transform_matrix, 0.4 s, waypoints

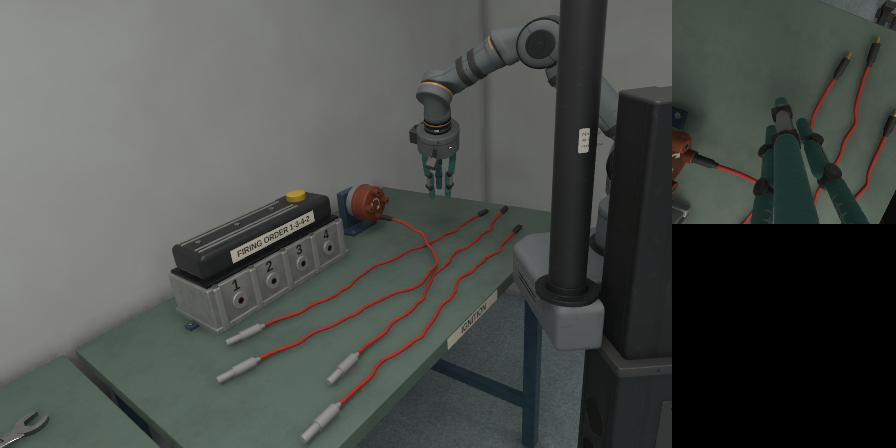R 509 270 104, 37 -4 -93, 36 -92 18, 30. Base. Camera -711 444 544, 92 8 -38, 4 -99 -13
matrix: 0.857 0.357 0.372 0.509 0.399 -0.916 -0.038 0.270 0.327 0.181 -0.928 0.104; gripper: 0.030
base: 0.000 0.000 0.000

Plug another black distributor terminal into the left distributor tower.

matrix: 0.927 -0.084 0.366 0.529 0.002 -0.974 -0.228 0.205 0.376 0.212 -0.902 0.086
